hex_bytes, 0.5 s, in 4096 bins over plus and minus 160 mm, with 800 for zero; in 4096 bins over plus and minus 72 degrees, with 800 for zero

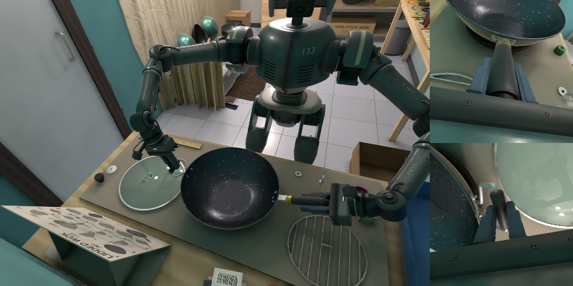R -218 640 557, 30 94 -13, -87 33 37, 17. L 214 645 376, -84 42 35, 38 -1 93, 31. Base. Camera 748, -7 69 72, 100 10 0

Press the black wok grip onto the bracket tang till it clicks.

8007F2805800800800E2A8017FB82D800800800FFD800800800
